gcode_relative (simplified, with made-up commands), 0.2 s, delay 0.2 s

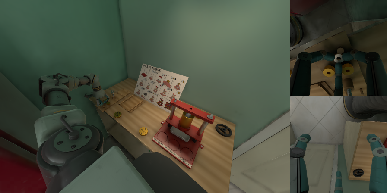R 399 -287 191, 0 0 -100, 37 93 0, 142, tips 0 -82 147, 71 41 147, -71 41 147. L 273 743 16, 0 0 -100, -19 98 0, 20, tips 0 18 131, 15 -9 131, -15 -9 131. Base. Head 44 39. Camera 86 61 594, 56 53 -64, 69 -72 0

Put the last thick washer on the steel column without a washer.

T1 G91 G1 X-0.3 Y-0.1 Z0.1
T2 G91 G1 X18.0 Y-46.5 Z24.0 A0.3 B0.3 C-5.3 S4.6
